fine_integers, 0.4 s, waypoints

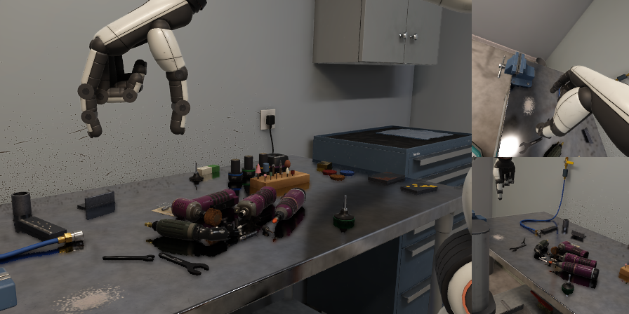R 480 -268 276, -1 -1 -100, 99 -17 -1, 66, tips 21 5 177, 21 123 178, 9 62 106, -14 57 94, -30 55 85. Camera 586 364 347, -38 -90 -19, -92 39 1
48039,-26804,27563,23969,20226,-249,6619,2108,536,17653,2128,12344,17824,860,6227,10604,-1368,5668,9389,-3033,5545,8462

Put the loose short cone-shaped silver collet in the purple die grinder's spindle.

43232,-34672,23719,25833,17631,-783,4140,2199,2205,17260,2274,10379,16149,856,6203,10600,-1471,5659,9549,-2990,5522,8463
